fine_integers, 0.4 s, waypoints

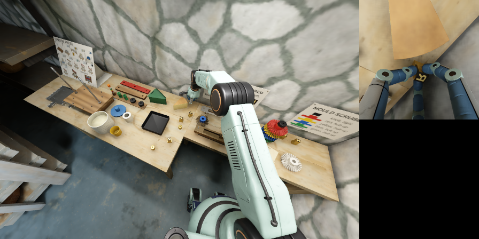R 658 234 36, 18 9 -98, 98 -8 17, 15, tips 0 -13 145, 15 7 146, -16 7 146. Base. Camera 41 221 717, 53 9 -84, 16 -99 0
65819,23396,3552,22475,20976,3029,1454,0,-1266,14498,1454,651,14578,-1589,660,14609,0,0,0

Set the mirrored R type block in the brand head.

65169,23089,5235,22495,20967,3047,0,0,-121,13868,-558,-280,13378,622,-191,13398,30,20,3
